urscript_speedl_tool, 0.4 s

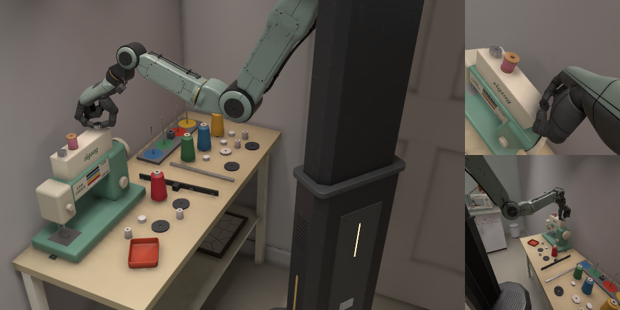R -407 808 1431, 0 100 1, -99 0 10, 8, tips 22 36 128, 25 75 130, 8 52 80, -13 49 72. Base. Camera 1102, 0 54 84, 100 0 0

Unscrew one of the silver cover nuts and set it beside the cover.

speedl(in_tool([0.000, 0.001, -0.018, 0.00, 0.00, -0.02]), a=5)
rq_move(255)
set_thumb([0.000, 0.000, 0.000])
set_index([0.000, 0.000, 0.000])
set_middle([0.000, 0.001, -0.003])
set_ring([0.000, 0.002, -0.006])
set_base([0.000, 0.000, 0.000])
